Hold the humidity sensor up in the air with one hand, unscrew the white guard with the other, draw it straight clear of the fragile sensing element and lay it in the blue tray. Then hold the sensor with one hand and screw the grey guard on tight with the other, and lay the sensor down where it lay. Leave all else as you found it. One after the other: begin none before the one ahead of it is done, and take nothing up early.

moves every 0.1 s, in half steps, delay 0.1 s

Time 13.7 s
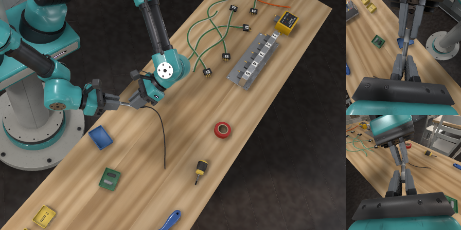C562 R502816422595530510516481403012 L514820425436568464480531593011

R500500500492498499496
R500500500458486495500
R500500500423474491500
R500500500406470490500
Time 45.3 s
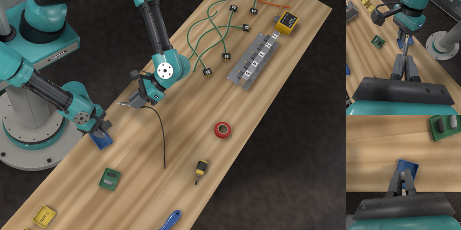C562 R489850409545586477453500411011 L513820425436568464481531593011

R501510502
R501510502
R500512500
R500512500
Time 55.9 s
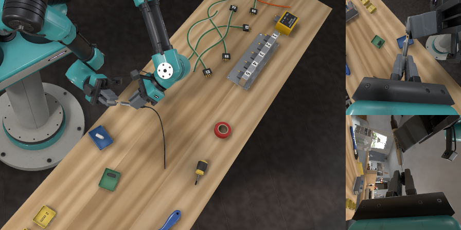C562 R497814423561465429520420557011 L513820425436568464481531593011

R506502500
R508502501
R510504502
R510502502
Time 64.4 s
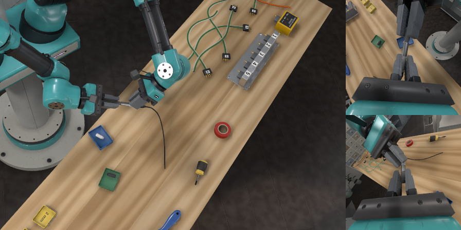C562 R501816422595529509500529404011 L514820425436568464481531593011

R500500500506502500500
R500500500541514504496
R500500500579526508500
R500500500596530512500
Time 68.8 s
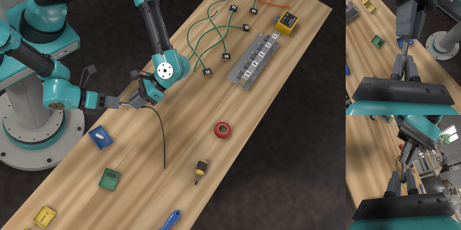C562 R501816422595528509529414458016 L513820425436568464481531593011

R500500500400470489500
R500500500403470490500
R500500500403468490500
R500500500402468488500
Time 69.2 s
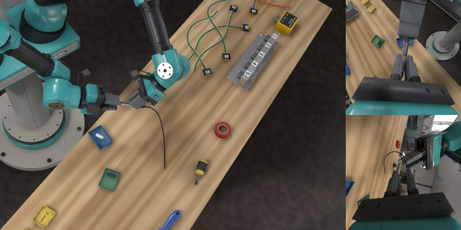C562 R501816422595529509524409535016 L513820425436568464481531593011

R500500500400468489500
R500500500400470489500
R500500500403470490500
R500500500400468489500
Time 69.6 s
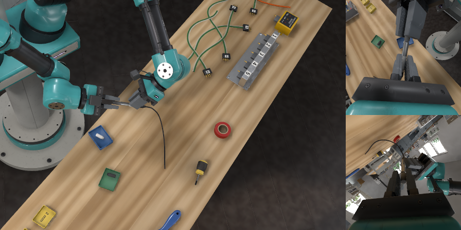C562 R501816422595529508505458591016 L514820425436568464481531593011

R500500500400468489500
R500500500403468490500
R500500500402468488500
R500500500402468488500
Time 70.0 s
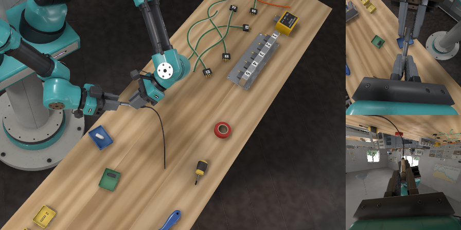C562 R501816422595529509482532593016 L513820425436568464481531593011

R500500500402470488500
R500500500402470488500
R500500500402468488500
R500500500403468490500
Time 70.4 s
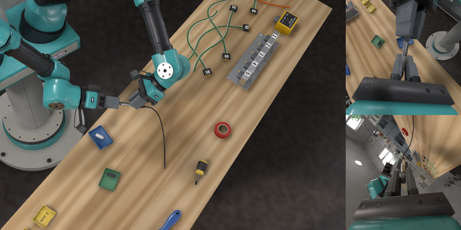C562 R501816422595529509470587540016 L513820425436568464481531593011

R500500500402470488500
R500500500402470488500
R500500500400470489500
R500500500403470490500
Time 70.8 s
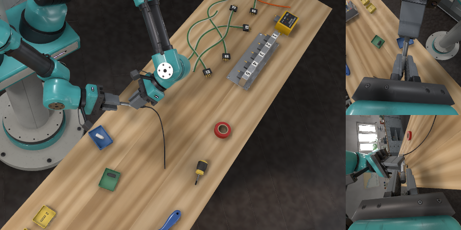C562 R501816422595529509476590463016 L513820425436568464481531593011

R500500500403468490500
R500500500400468489500
R500500500414474490500
R500500500452484494500
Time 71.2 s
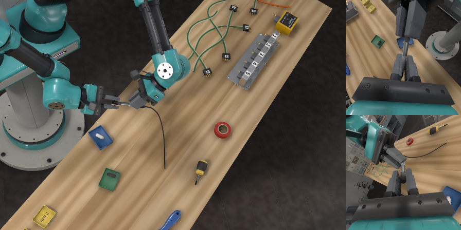C562 R501816422595529508495542409016 L513820425436568464481531593011

hold
hold
R500500500500500500493
hold
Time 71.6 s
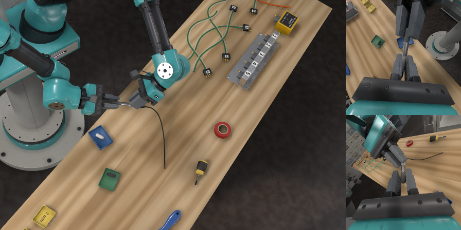C562 R501816422595529509500529404016 L513820425436568464481531593011

R500500500500500500495
hold
R500500500514504501500
R500500500551516506500
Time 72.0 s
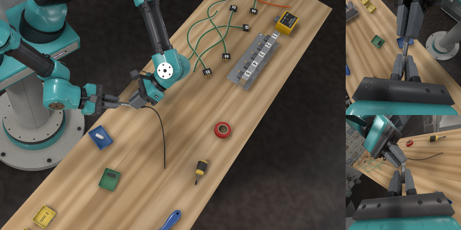C562 R501816422595529509500530405011 L513820425436568464481531593011

R500500500583528509500
R500500500597532510500
R500500500597530510500
R500500500597530510500
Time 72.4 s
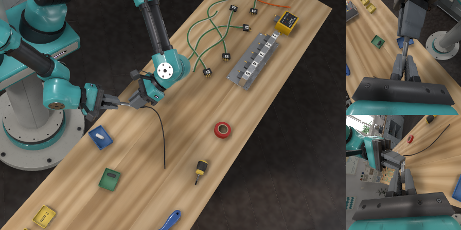C562 R501816422595528509482579441011 L513820425436568464481531593011

R500500500598532512500
R500500500598532512500
R500500500598532512500
R500502500598532512500
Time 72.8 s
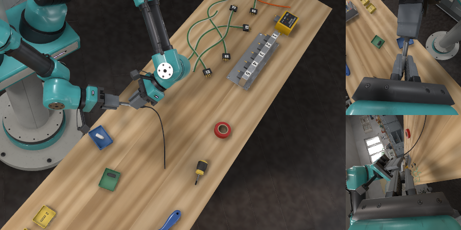C562 R501816422595528509471594515011 L513820425436568464481531593011

R500500500598532512500
R500500500598530512500
R500500500598530512500
R500502500600532511500
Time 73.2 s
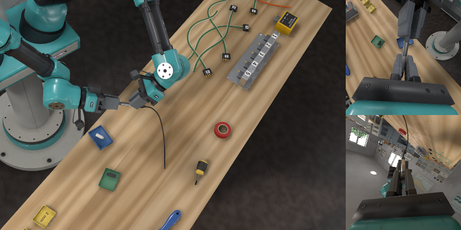C562 R501816422595528509476554581011 L513821425436568464481531593011

R500502500598530512500
R500500500597530513500
R500500500598530512500
R500500500598532512500
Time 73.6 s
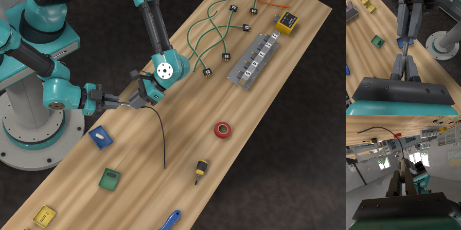C562 R501816422595529509496483598011 L513820425436568464481531593011

R500502500598532512500
R500500500598532512500
R500500500600532511500
R500500500597530510500
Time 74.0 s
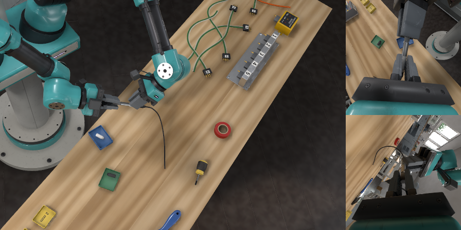C562 R501816422595529509519420558011 L513820425436568465481531593011

R500502500597530510500
R500500500598532512500
R500500500598532512500
R500500500598532512500
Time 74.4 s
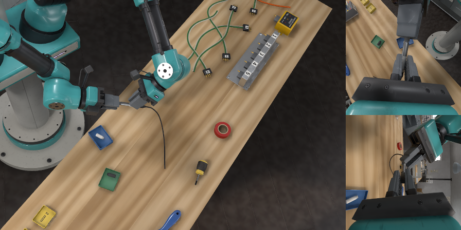C562 R501816422595529509530406483011 L513820425436568465481531593011

R500502500598532512500
R500500500598532512500
R500500500598530512500
R500500500597530510500
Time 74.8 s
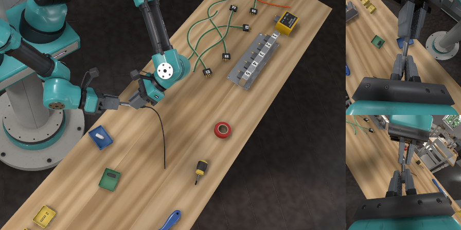C562 R501816422595529509523447419011 L513820425436568464481531593011

R500500500565520507500
R500500500527508503500
hold
hold
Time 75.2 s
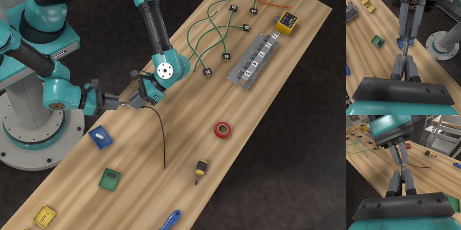C562 R501816422595528509514483403011 L513820425436568464481531593011

R500500500500500500510
R500500500500500500505
hold
hold
R500500500497500500500
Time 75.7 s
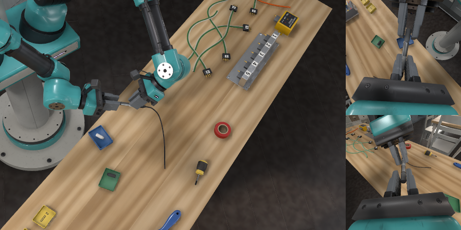C562 R501816422595528509514483403016 L514820425436568464481531593011

R500500500466490498500
R500500500427478493500
R500500500407470488500
R500500500403468490500
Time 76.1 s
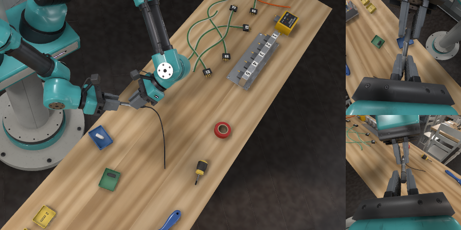C562 R501816422595529508521457412016 L513820425436568464481531593011

R500500500403468490500
R500500500400468489500
R500500500402470488500
R500500500402470488500
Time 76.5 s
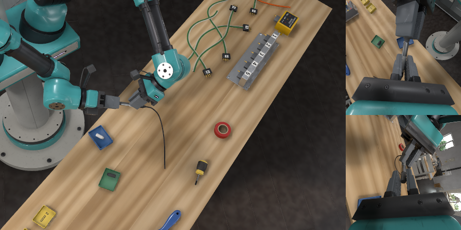C562 R501816422595529509530409471016 L513820425436568464481531593011

R500500500403470490500
R500500500400468489500
R501500502402468488500
R500500500400468489500
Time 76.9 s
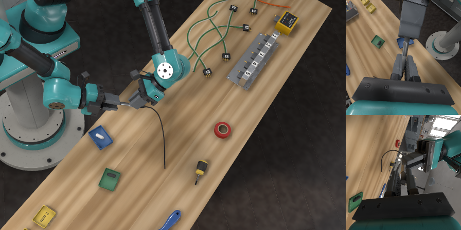C562 R501816422595529508522414547016 L513820425436568464481531593011

R500500500403470490500
R500500500402468488500
R500500500400468489500
R500500500400470489500
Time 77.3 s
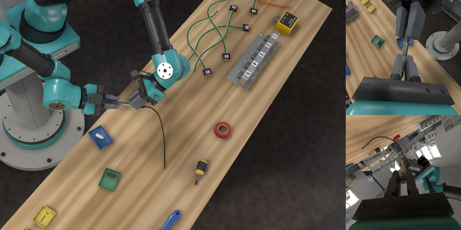C562 R501816422595528509500470595016 L514820425436568464481531593011

R500500500402470488500
R500500500402468488500
R500500500403468490500
R500500500403470490500
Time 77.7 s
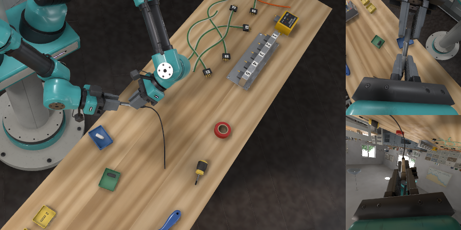C562 R501816422595528509479544587016 L513820425436568464481531593011

R500500500402470488500
R500500500402470488500
R500500500402470488500
R500500500403468490500
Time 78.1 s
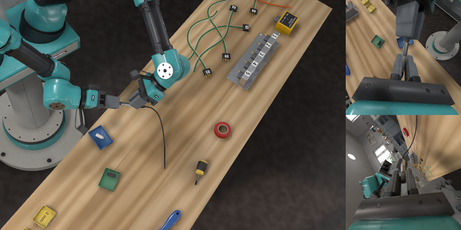C562 R501816422595528509470591527016 L513820425436568464481531593011

R500500500401468491500
R500500500402470488500
R500500500402470488500
R500500500400468489500
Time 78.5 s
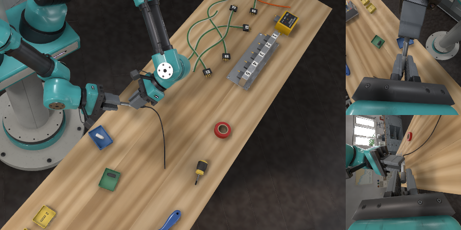C562 R501816422595529509479585452016 L513820425436568464481531593011

R500500500400468489500
R500500500420474491500
R500500500461488495500
hold
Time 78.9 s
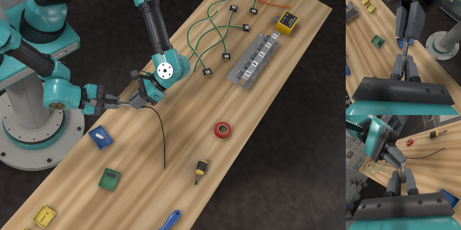C562 R501816422595529509499534406016 L514820425436568464481531593011

R500500500500500500500
R500500500500500500493
hold
hold
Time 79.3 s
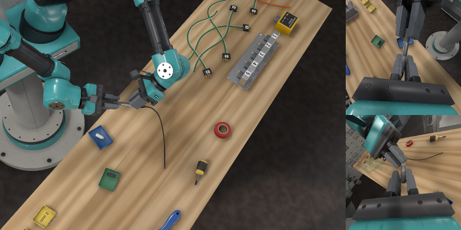C562 R501816422595529508500529404014 L513820425436568464481531593011

R500500500500500500496
hold
R500500500500500500496
R500500500518506503500
R500500500558518508500
R500500500589528510500
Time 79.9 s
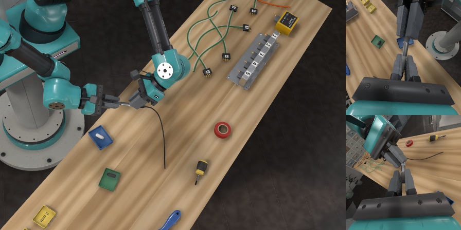C562 R501816422595529508498534406011 L513820425436568464481531593011

R500500500597530510500
R500502500598530512500
R500500500598532512500
R500500500598532512500
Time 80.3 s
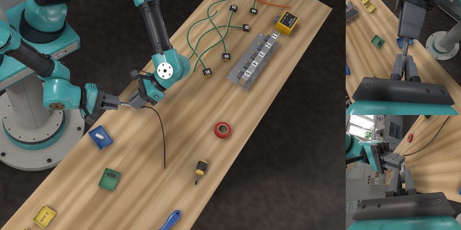C562 R501816422595529509479585453011 L513820425436568464481531593011

R500500500598532512500
R500502500597532510500
R500500500598532512500
R500500500598530512500
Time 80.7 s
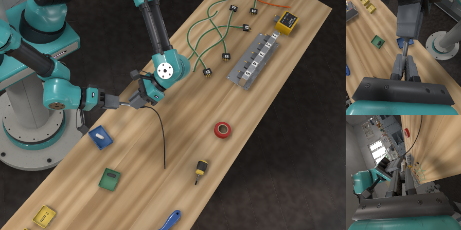C562 R501816422596528509470591528011 L513821425436568465481531593011

R500500500598530512500
R500502500598532512500
R500500500598532512500
R500500500598530512500
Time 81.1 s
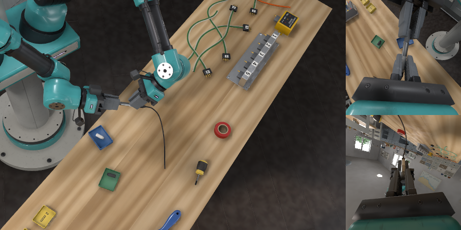C562 R501816422595528508479543588011 L513821425436568464481531593011

R500500500598530512500
R500500500600532511500
R500500500600532511500
R500500500598530512500
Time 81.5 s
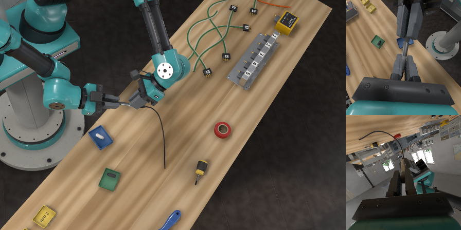C562 R501816422595528508501470595011 L513820425436568464481531593011

R500500500598530512500
R500500500598532512500
R500502500598532512500
R500502500597532510500
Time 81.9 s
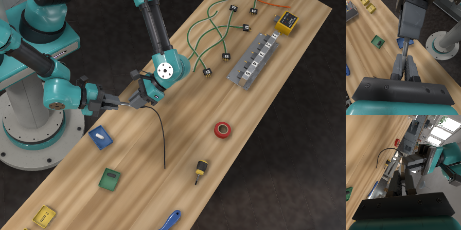C562 R501816422595529509522414546011 L513820425436568464481531593011

R500500500600532511500
R500500500601532512500
R500500500598530512500
R500500500598532512500
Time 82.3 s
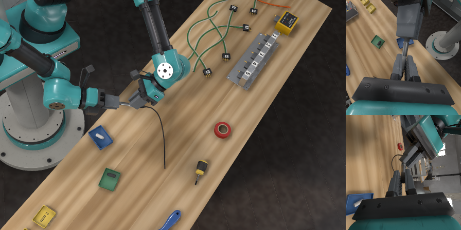C562 R501816422595528509530409470011 L513820425436568465481531593011

R500500500598532512500
R500500500598532512500
R500502500593528512500
R500500500559518507500
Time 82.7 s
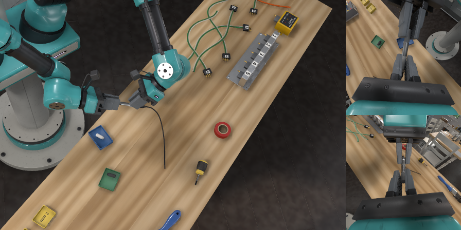C562 R502816422595529508521458412011 L513820425436568464481531593011

hold
hold
R500500500500500500500
R500500500500500500510
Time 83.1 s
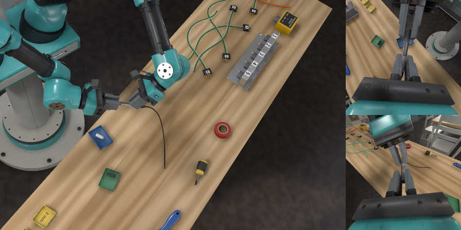C562 R502816422595529509514482403011 L513820425436568464481531593011

R500500500500500500505
hold
hold
R500500500493498501500
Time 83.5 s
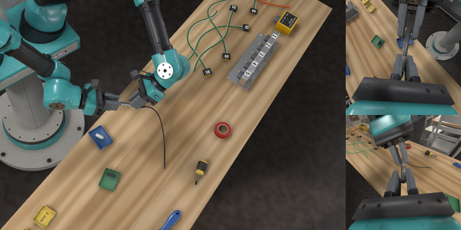C562 R502816422595529509514483403016 L514820425436568464481531593011

R500500500459488496500
R500500500421476489500
R501502502404470488500
R500500500400468489500
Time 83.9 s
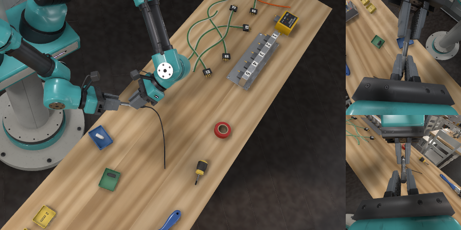C562 R502816422596528508523446419016 L513820425436568464481531593011

R500500500400468489500
R500500500400468489500
R500500500403468490500
R500500500400468489500
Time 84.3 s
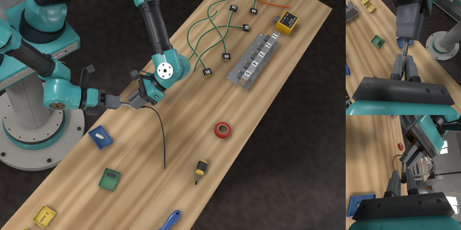C562 R502816422595529509530406485016 L513820425436568464481531593011

R500500500402470488500
R500500500402468488500
R500500500400468489500
R500500500402470488500
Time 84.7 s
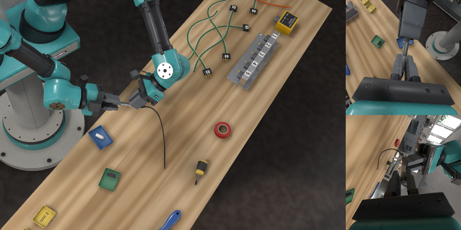C562 R502816422595529509518422559016 L513820425436568464481531593011

R500500500403470490500
R500500500403470490500
R500500500402468488500
R500500500400468489500
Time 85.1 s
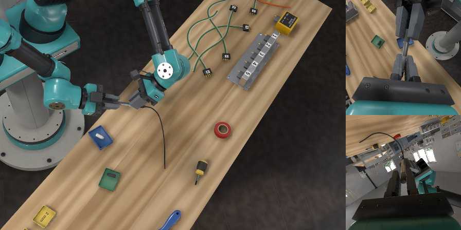C562 R502816422595528509496484599016 L513820425436568464481531593011

R500500500403470490500
R500500500403470490500
R500500500403470490500
R500500500403470490500
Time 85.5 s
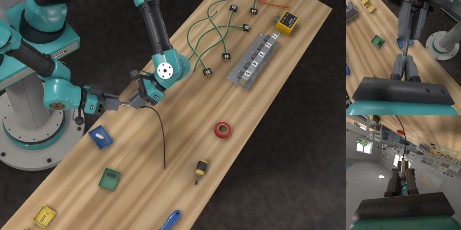C562 R502816422595529509476555580016 L513820425436568464481531593011

R500500500400468489500
R500500500402468488500
R500500500402468488500
R500500500402470488500
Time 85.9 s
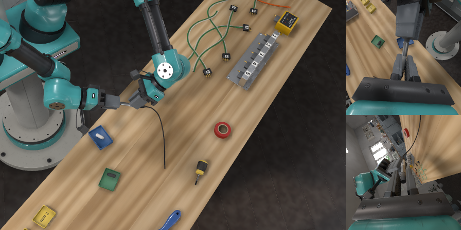C562 R502816422595529509470595514016 L513820425436568464481531593011

R500500500402470488500
R500500500400468489500
R500500500403468490500
R500500500403470490500
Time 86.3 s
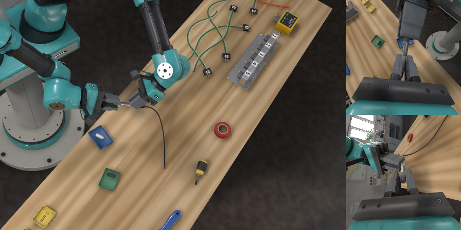C562 R502816422595529509482578440016 L513820425436568464481531593011

R500500500402470488500
R501500502425476491500
R500500500468490497500
R500500500
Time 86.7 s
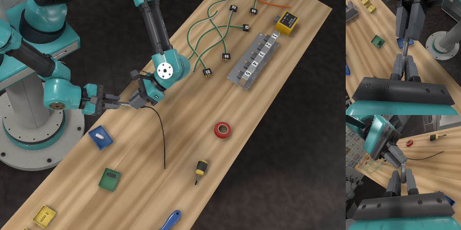C562 R502816422595529509500529404016 L514820425436568464481531593011

R500500500500500500493
hold
hold
R500500500500500500496
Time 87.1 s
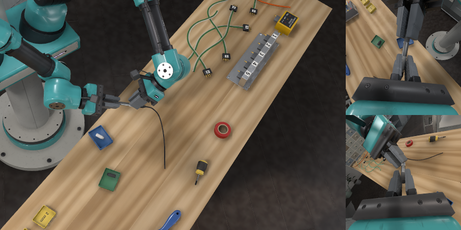C562 R502816422595529508500529404011 L513820425436568464481531593011

hold
R500500500500500500496
hold
R500500500527508503500
R500500500566520508500
R500500500591528510500
R500500500598532512500
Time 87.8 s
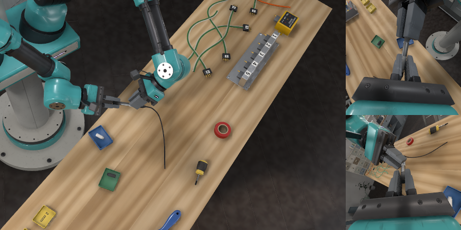C562 R502816422595529509490558419011 L513820425436568464481531593011

R500500500598532512500
R500500500597532510500
R500500500597532510500
R500500500598530512500
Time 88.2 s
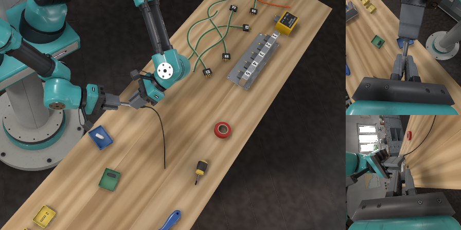C562 R502816422595528508473595484011 L513820425436568464481531593011

R500500500598530512500
R500500500598532512500
R500500500598532512500
R500502500600532511500
